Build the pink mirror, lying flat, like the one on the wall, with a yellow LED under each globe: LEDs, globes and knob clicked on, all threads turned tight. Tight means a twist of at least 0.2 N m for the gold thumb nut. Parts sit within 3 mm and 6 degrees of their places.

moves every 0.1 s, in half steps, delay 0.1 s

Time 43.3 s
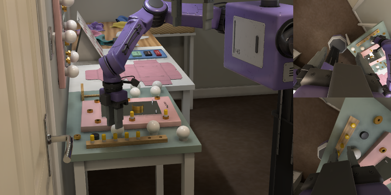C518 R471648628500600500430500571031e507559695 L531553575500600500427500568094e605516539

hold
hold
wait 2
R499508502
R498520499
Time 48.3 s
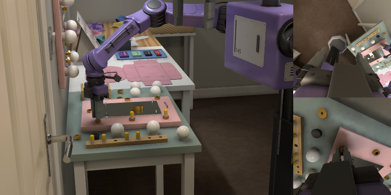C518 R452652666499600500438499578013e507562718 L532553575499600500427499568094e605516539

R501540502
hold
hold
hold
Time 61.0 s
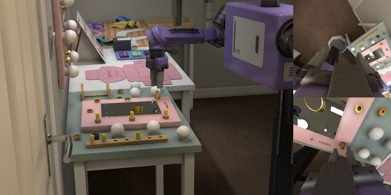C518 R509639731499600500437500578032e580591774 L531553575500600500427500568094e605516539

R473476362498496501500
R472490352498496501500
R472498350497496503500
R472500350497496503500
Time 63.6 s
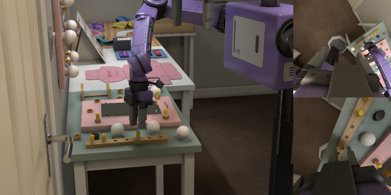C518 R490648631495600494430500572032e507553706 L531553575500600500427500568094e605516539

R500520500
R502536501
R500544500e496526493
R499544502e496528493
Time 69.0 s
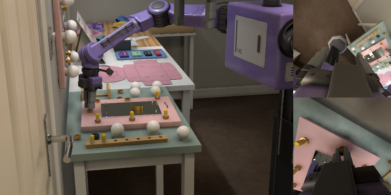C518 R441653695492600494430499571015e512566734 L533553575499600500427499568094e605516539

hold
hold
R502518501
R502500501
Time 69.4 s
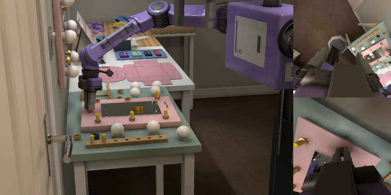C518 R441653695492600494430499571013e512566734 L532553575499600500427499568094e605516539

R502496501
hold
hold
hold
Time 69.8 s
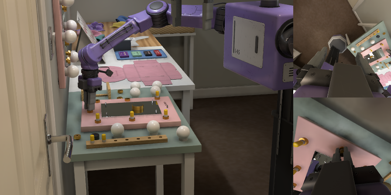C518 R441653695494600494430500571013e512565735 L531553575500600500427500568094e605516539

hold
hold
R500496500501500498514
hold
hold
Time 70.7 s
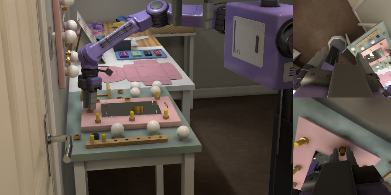C518 R441652695495600494430500571027e512565735 L531553575500600500427500568094e605516539

R503412497e513466520
R516404477502500501504e512456516
R539416446502500499500e510456509
R562442415e504464499
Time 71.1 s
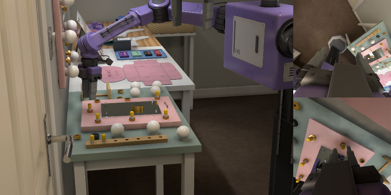C518 R443638692494600494430500571031e514559738 L531553575500600500427500568094e605516539

R576468394503500497500e498468485
R579486383503500497500e489476470
R575496375503500495500
R566500371503500495500
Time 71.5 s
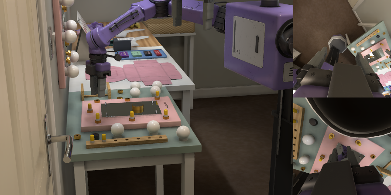C518 R455634675496600496430499571031e513554734 L531553575500600500427500568094e605516539

R551500363
R536500359503500497500e470492397
R521500354503500497500e472504383
R508504355503500497500e476516373
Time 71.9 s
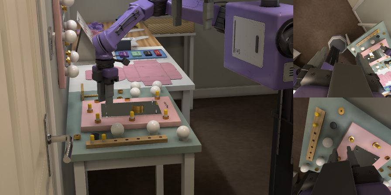C518 R461634653498600498430499571031e509552719 L531553575500600500427500568094e605516539

R498512354503500497500
R495530366501500496500
R493556388
R495572420
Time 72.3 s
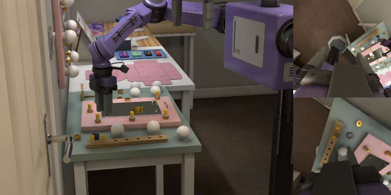C518 R461637634500600500430500571031e507555702 L531553575500600500427500568094e605516539

R496572453
R497554481
R497532495
hold
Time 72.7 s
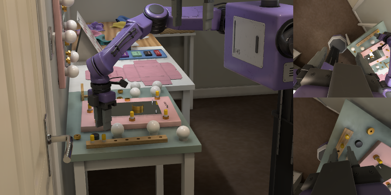C518 R461647626501600500430500571031e507563690 L531553575500600500427500568094e605516539

hold
hold
hold
hold
hold
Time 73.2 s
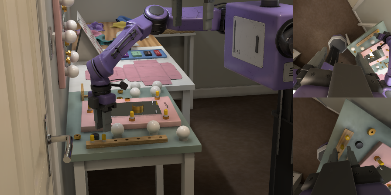C518 R461648626500600500430500571031e507564690 L531553575500600500427500568094e605516539

R502510501
R502520501
R502534501e499524496
R500542500e501532490
R499542502e500530492
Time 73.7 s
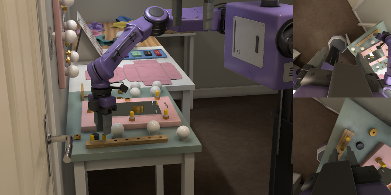C518 R461652626500600500430500571031e507567689 L531553575500600500427500568094e605516539

R499534502e500522492
R500522500e501514496
hold
hold
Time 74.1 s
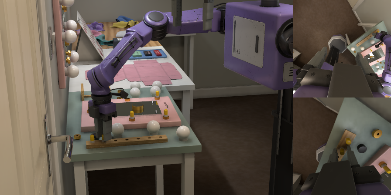C518 R461657626500600500430500571031e508570688 L531553575500600500427500568094e605516539

R500500500500500500469
hold
hold
hold
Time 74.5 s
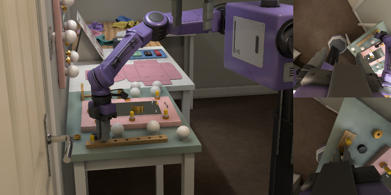C518 R461657626500600500430500571013e508570688 L531553575500600500427500568094e605516539

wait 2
R499482502
R502462507
R506436531
R511426561
R517436598e493438610
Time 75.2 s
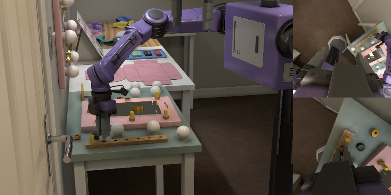C518 R461651628500600500430500571013e507563694 L531553575500600500427500568094e605516539

R522458626e501450633
R526480644e510464641
R526492650e520472640
R527498652e530480636
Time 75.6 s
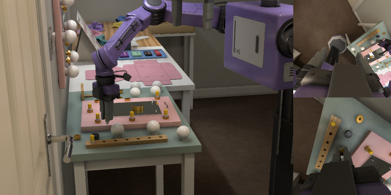C518 R464644647499600499430500571013e507556715 L531553575500600500427500568094e605516539

R529500653e538492635
R529500653
R529500653
R529502655
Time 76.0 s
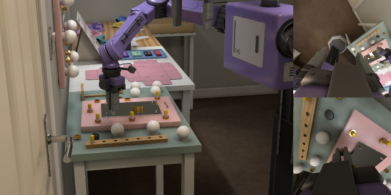C518 R468644671500600499430500571013e514555736 L531553575500600500427500568094e605516539

R527502654e575518620
R527502652e585528616
R527502652e589540607
R527502652
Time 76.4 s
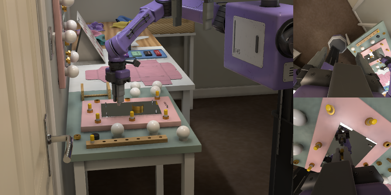C518 R472644695500600499430500571013e526558755 L531553575500600500427500568094e605516539

R527502652
R528506648
R525510639
R520520609
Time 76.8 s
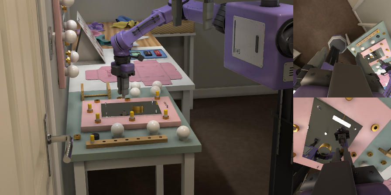C518 R475644715500600499430500571013e538564765 L531553575500600500427500568094e605516539

R515528575
R507524541
hold
hold
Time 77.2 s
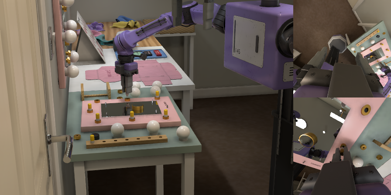C518 R478648730500600500430500571013e548570770 L531553575500600500427500568094e605516539

hold
hold
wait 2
R501504498
R501508498
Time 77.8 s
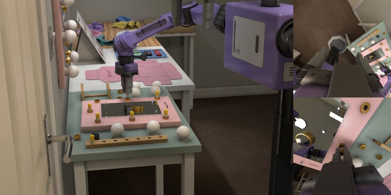C518 R478648730500600500430500571013e548570771 L531553575500600500427500568094e605516539

R501512498
R500514500
R500516500
R500516500
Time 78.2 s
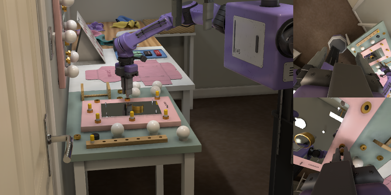C518 R478649730500600500430500571013e547569770 L531553575500600500427500568094e605516539

R500518500
R500520500
R500522500
R502528501
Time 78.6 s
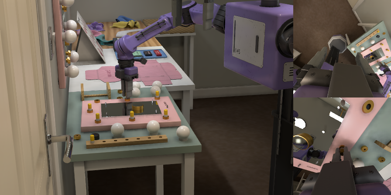C518 R478652730500600500430500571013e546569770 L531553575500600500427500568094e605516539

R502534501
R502538501
hold
hold
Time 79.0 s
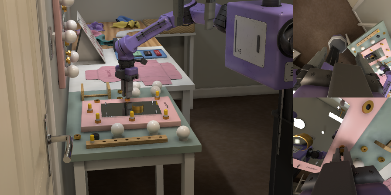C518 R478652730499600500430499571014e545568769 L532553575499600500427499568094e605516539

hold
hold
hold
R502516501
R502500501
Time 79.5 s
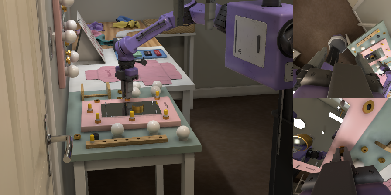C518 R477653730499600500430499571013e545569769 L532553575499600500427499568094e605516539

R502498501
R502496501
hold
hold
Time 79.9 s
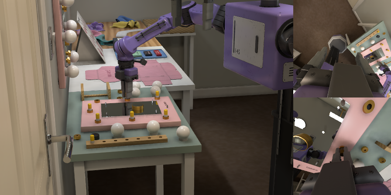C518 R477653730500600500430500571013e546569770 L531553575500600500427500568094e605516539

hold
R500500500500500500500
hold
hold
hold
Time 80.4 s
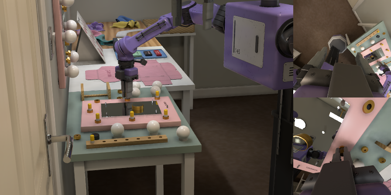C518 R477653730499600500430500571013e546569770 L531553575500600500427500568094e605516539

R502500501500500500514
hold
hold
hold
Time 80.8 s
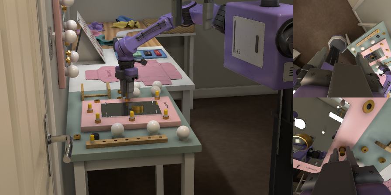C518 R478653730499600500430500571027e546569770 L531553575500600500427500568094e605516539

R500498500
R500484500501500498500
R500462500
R498430493
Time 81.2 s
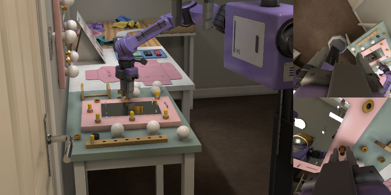C518 R478651730500600500430500571027e547569770 L531553575500600500427500568094e605516539

R498402485500500500504
R490390460500502500500
R483392431
R474420398500502500500
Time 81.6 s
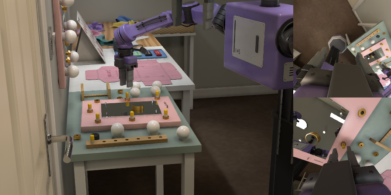C518 R476635725499600499430500572031e547568770 L531553575500600500427500568094e605516539

R467450375499504502500
R463478360
R462492355497504503500
R463498351497504503500e405450406
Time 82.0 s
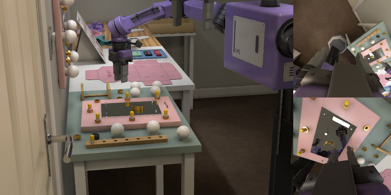C518 R471629705499600500432499573031e533557760 L531553575500600500427500568094e605516539

R461500351495504503500e413458400
R462502349495504503500e417470393
R460502348495504503500e425476387
R462502349497504503500e431484380
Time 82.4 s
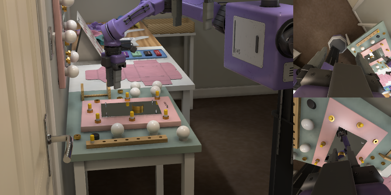C518 R465629682498600498433500574031e520551744 L531553575500600500427500568094e605516539

R462502349497504503500e440490376
R462502349497504503500e447500372
R460502348495504503500
R460502350495504505500
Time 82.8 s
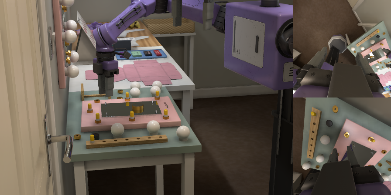C518 R460629662497600498435499576031e512550729 L531553575500600500427500568094e605516539

R461502351
R462516355497504505500
R465534362497504505500
R471566386497504503500e500568378
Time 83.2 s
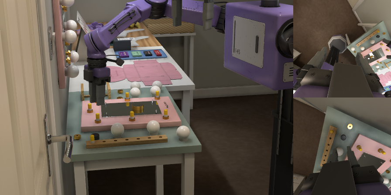C518 R453631636495600496437500577031e507554701 L531553575500600500427500568094e605516539

R477592417e504584402
R486598453
R491586479
R496556493
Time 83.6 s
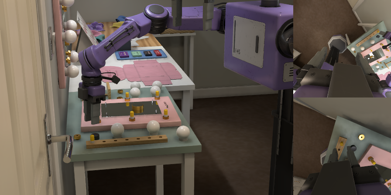C518 R451644625495600496437500578031e508566687 L531553575500600500427500568094e605516539

R498530499
hold
hold
hold
